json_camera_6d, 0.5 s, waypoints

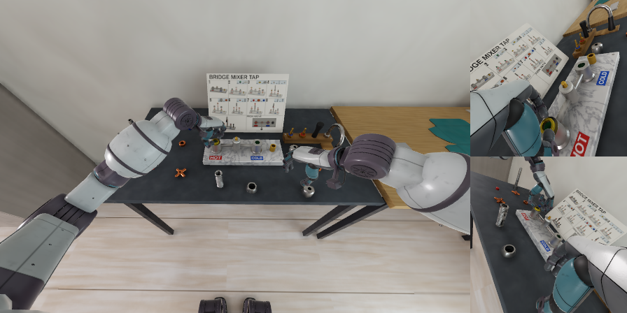R 233 68 596, 0 61 79, -54 -67 52, 56, tips 22 20 153, 34 96 154, 9 96 154. L -93 -72 745, 2 60 80, -61 64 -47, 13, tips 24 -34 133, 26 -80 135, 9 -56 78. Base. Head 1 52. Camera 1407, 0 -62 -78
{"right": {"position": [0.233, 0.068, 0.596], "rotation": [-0.842, 0.426, -0.331, -0.540, -0.665, 0.516], "gripper": 0.056, "thumb": [0.022, 0.020, 0.153], "index": [0.034, 0.096, 0.154], "middle": [0.009, 0.096, 0.154]}, "left": {"position": [-0.093, -0.072, 0.745], "rotation": [0.796, 0.476, -0.375, -0.606, 0.640, -0.472], "gripper": 0.013, "thumb": [0.024, -0.034, 0.133], "index": [0.026, -0.080, 0.135], "middle": [0.009, -0.056, 0.078]}, "base": [0.000, 0.000, 0.000], "head": [0.017, 0.901]}

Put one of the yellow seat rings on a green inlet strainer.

{"right": {"position": [0.233, 0.068, 0.596], "rotation": [-0.842, 0.426, -0.331, -0.540, -0.665, 0.516], "gripper": 0.055, "thumb": [0.022, 0.020, 0.154], "index": [0.034, 0.096, 0.154], "middle": [0.009, 0.097, 0.155]}, "left": {"position": [-0.093, -0.072, 0.745], "rotation": [0.796, 0.476, -0.374, -0.605, 0.641, -0.472], "gripper": 0.018, "thumb": [0.024, -0.030, 0.133], "index": [0.026, -0.085, 0.135], "middle": [0.009, -0.056, 0.079]}, "base": [0.000, 0.000, 0.000], "head": [0.017, 0.901]}
